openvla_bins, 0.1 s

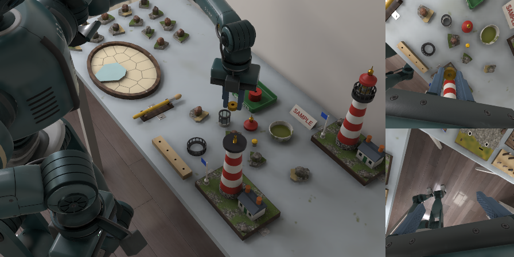R -147 205 729, 1 68 73, -26 71 -66, 110. L 102 -64 1217, 0 68 74, 97 18 -17, 25. Base. Camera 1850, -1 -68 -73

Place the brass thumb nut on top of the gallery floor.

128 128 128 128 128 128 255 128 132 109 128 126 125 35 128 128 128
